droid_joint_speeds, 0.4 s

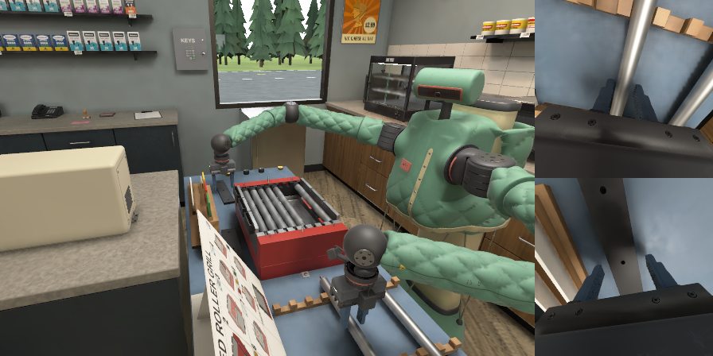R joints 103 47 -108 85 -81 82 -58, 890 -350 34, 0 1 -100, -100 -7 0, 70. L joints 84 72 -80 108 89 -94 126, 711 483 42, 1 0 -100, -100 0 -1, 33. Torso joints 485. Base. Camera 1038 898 613, -26 -88 -40, -96 28 0

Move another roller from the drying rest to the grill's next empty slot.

[0.00, 0.00, 0.00, 0.00, 0.00, 0.00, 0.00, 0.37, -0.03, 0.00, -0.01, 0.00, -0.02, 0.03, 0.00, 0.70, 0.000, 0.000, 0.000, 0.000]
